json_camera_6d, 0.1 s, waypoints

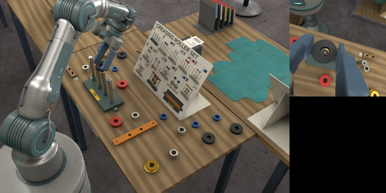R -216 -158 1411, -54 79 30, -55 -59 59, 55. Base. Camera 1111, 0 -70 -71
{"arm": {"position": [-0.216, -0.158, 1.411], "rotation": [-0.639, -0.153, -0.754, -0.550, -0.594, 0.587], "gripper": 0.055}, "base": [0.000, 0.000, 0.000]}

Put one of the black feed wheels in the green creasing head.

{"arm": {"position": [-0.217, -0.144, 1.423], "rotation": [-0.638, -0.148, -0.756, -0.554, -0.593, 0.584], "gripper": 0.045}, "base": [0.000, 0.000, 0.000]}
